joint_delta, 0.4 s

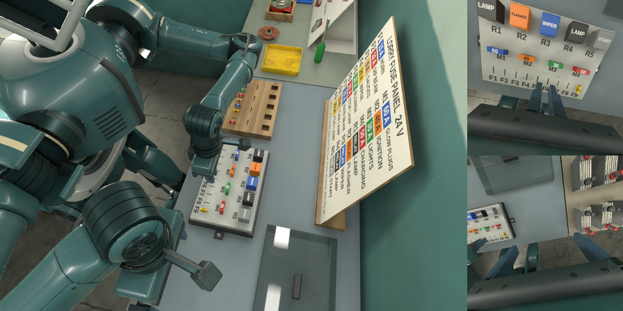R joints 107 73 -77 120 -71 112 -129, 342 -318 251, 0 0 -100, 0 -100 0, 110. L joints 79 9 -82 110 -99 99 -82, 326 -38 81, 0 -1 -100, -2 -100 1, 14. Torso joints 368. Base. Camera 473 -401 726, -13 55 -82, 98 21 -2

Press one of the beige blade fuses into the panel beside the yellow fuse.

L487702513639511492437500 B500500500
